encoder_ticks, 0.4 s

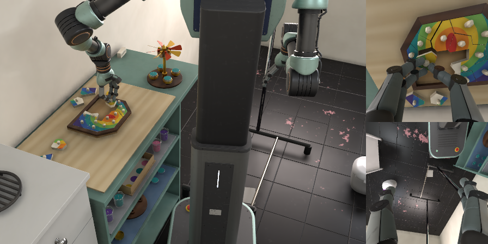R joints -29 2 127 2 -99 -89, 258 -242 969, 0 0 -100, 0 100 0, 126, tips 0 -75 146, 12 74 147, -12 74 147. L joints -44 55 96 55 -47 -25, 201 487 875, 3 -6 -100, -88 47 -5, 3, tips 0 11 146, 12 -12 147, -12 -6 146. Torso joints 931. Base. Camera -1249 35 1955, 77 7 -63, 10 -100 1
1720,2070,3498,2067,926,1038,126,0,-75,146,12,74,147,-12,74,147,1546,2677,3139,2674,1510,1767,3,0,11,146,12,-12,147,-12,-6,146,931,0,0,2048

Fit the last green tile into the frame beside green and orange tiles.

1720,2070,3498,2068,926,1038,126,0,-75,146,12,74,147,-12,74,147,1577,2633,3110,2656,1491,1710,0,0,7,145,12,-7,146,-12,-6,146,931,0,0,2048
